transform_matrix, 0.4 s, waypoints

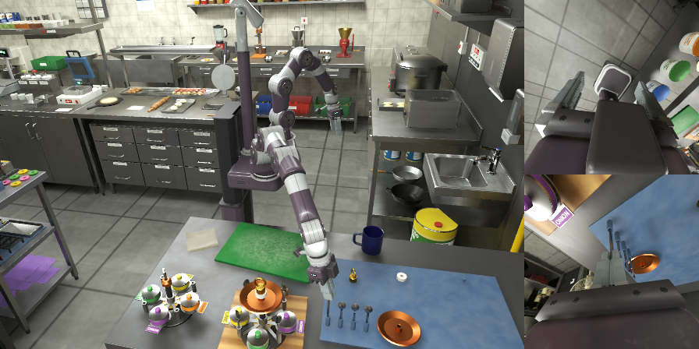R 372 -689 146, 26 -12 -96, 36 93 -2, 5. L 319 386 234, 18 -10 -98, 32 -93 16, 94. Base. Camera 404 -1511 1041, -23 84 -50, 97 24 -5
right matrix: -0.895 0.361 0.263 0.372 0.340 0.932 -0.123 -0.689 -0.289 -0.021 -0.957 0.146; gripper: 0.005
left matrix: 0.928 0.324 0.184 0.319 0.346 -0.932 -0.104 0.386 0.138 0.160 -0.977 0.234; gripper: 0.094
base: 0.000 0.000 0.000

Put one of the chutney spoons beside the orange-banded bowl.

right matrix: -0.875 0.412 0.253 0.236 0.393 0.911 -0.125 -0.629 -0.282 -0.010 -0.959 0.204; gripper: 0.000
left matrix: 0.928 0.324 0.185 0.318 0.346 -0.932 -0.105 0.387 0.139 0.161 -0.977 0.234
